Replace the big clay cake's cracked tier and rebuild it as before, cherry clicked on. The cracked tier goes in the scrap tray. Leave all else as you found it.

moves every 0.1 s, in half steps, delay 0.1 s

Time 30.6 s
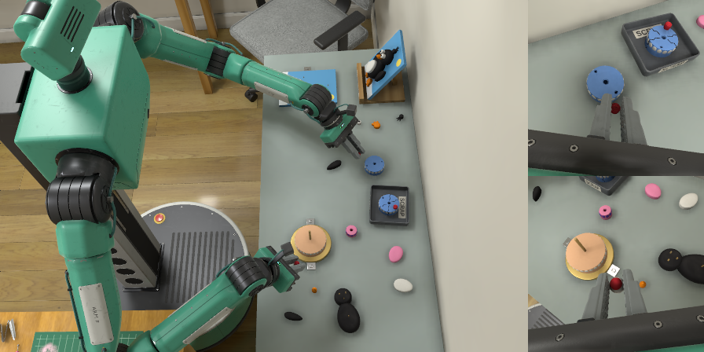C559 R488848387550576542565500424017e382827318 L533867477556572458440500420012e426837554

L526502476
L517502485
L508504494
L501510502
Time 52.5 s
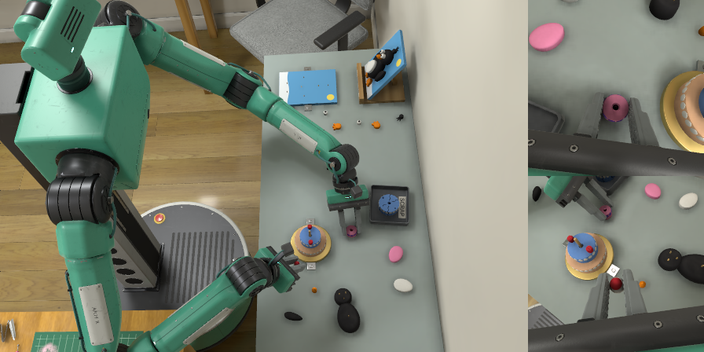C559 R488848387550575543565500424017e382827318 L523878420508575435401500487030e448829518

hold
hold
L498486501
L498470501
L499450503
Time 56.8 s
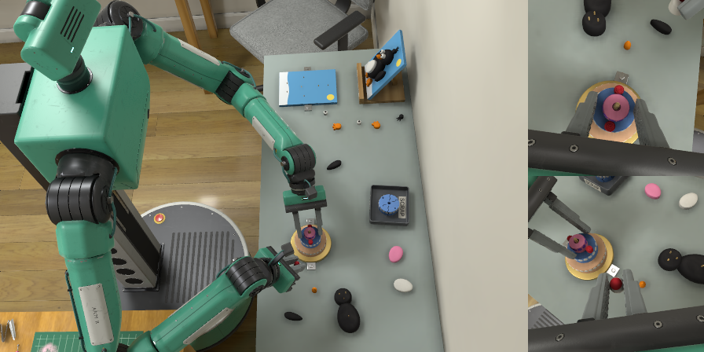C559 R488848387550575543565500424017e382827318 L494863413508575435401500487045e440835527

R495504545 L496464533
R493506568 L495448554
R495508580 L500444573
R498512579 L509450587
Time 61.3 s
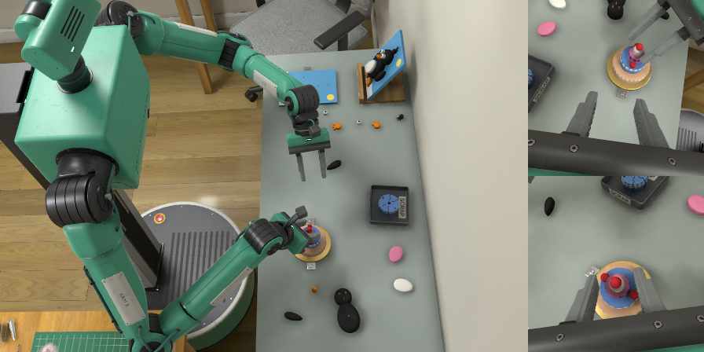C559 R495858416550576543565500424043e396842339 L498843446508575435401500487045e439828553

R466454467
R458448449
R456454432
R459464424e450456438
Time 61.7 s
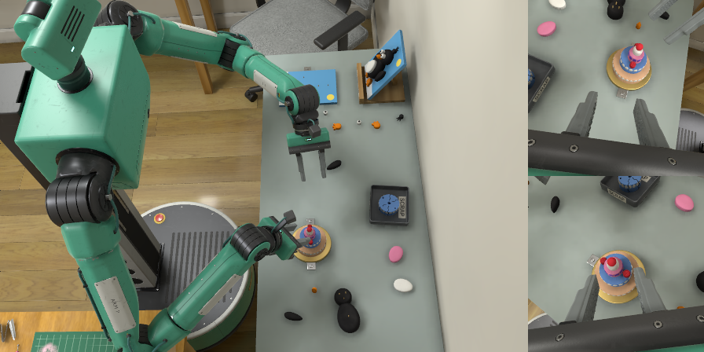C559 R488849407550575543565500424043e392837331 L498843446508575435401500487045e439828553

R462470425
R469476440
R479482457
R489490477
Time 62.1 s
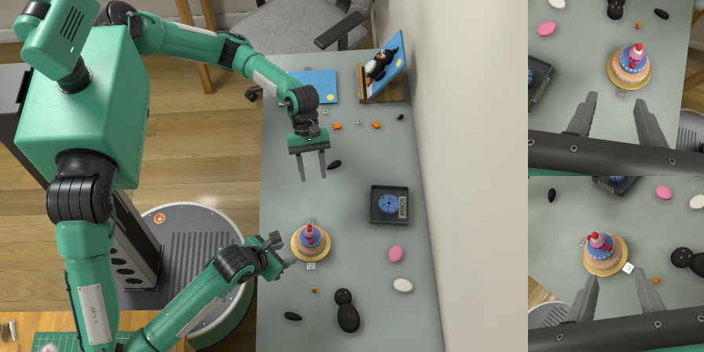C559 R481843393550575543565500424043e381827318 L498843446508575435401500487045e439828553

hold
hold
hold
R496498502
hold
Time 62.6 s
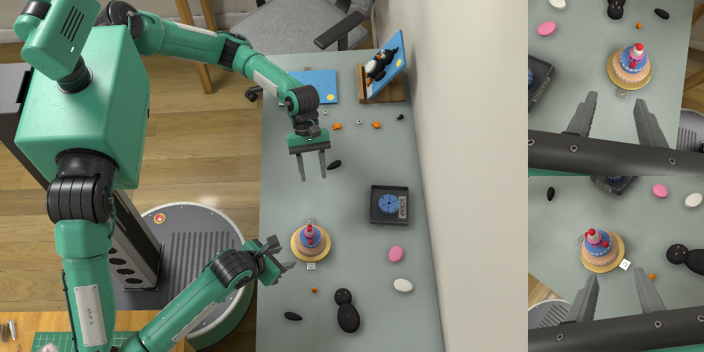C559 R480842390550575543565500424043e378824316 L498843446508575435401500487045e439828553

hold
hold
hold
hold
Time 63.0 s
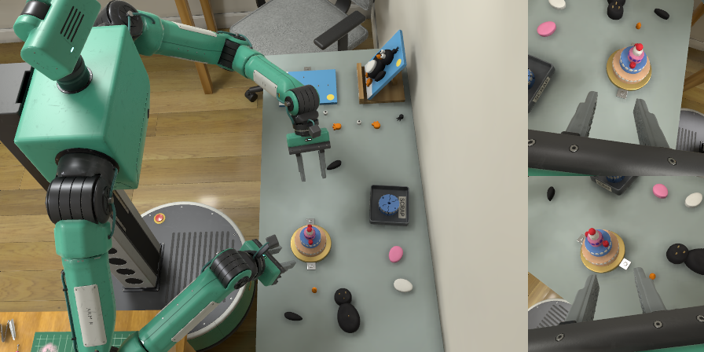C559 R480842390550576543565500424043e378824316 L498843446508575435401500487045e439828553

hold
hold
hold
hold
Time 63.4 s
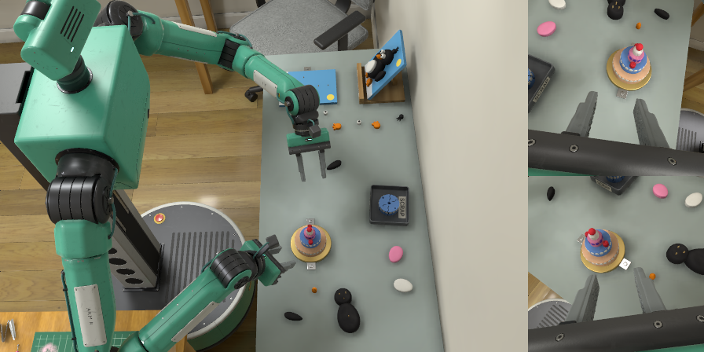C559 R480842390550576543565500424043e378824316 L498843446508575435401500487045e439828553

done
